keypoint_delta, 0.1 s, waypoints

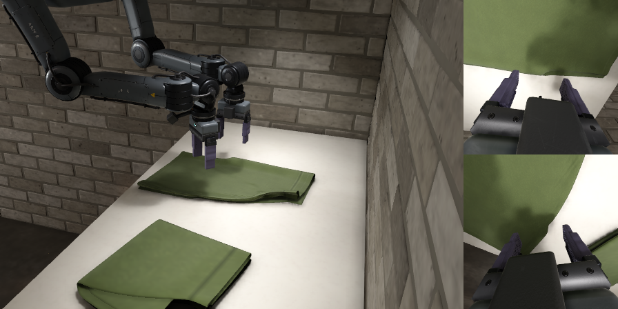R -67 538 1106, 0 100 0, 45 0 -89, 79. L 19 546 1290, 0 100 0, -92 0 40, 78. Base. Camera 658, 1 43 90, 100 -3 0

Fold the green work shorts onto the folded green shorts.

R506529499478499487519499514 L501524498500500497501499500 B500500500
